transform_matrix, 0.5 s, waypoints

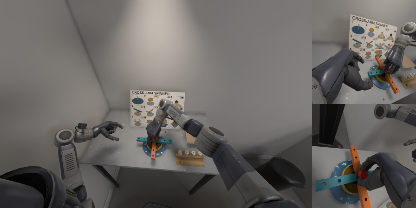R 484 81 93, 0 0 -100, -84 55 0, 25, tips 15 29 125, 24 67 125, 6 70 125, -10 40 65, -21 39 59. L 425 282 193, 8 -80 -59, -100 -10 0, 41, tips 15 -8 125, 15 -85 126, 6 -43 74, -10 -41 66, -21 -39 60. Base. Camera 118 15 710, 75 12 -65, 16 -99 0
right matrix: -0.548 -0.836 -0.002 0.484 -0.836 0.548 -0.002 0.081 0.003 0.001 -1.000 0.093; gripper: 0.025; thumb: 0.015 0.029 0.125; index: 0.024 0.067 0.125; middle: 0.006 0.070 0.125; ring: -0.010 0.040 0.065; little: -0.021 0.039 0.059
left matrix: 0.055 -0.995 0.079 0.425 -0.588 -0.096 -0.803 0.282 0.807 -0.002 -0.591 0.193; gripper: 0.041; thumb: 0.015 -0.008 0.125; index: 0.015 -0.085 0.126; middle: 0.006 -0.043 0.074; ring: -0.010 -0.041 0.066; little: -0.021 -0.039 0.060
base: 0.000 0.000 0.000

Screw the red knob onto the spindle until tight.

right matrix: -0.908 -0.420 0.001 0.484 -0.420 0.908 -0.007 0.081 0.002 -0.006 -1.000 0.093; gripper: 0.008; thumb: 0.016 0.041 0.121; index: 0.023 0.061 0.124; middle: 0.006 0.065 0.124; ring: -0.010 0.040 0.061; little: -0.020 0.040 0.054
left matrix: 0.055 -0.995 0.079 0.425 -0.588 -0.096 -0.803 0.283 0.807 -0.002 -0.591 0.193; thumb: 0.015 -0.009 0.125; ring: -0.010 -0.040 0.066
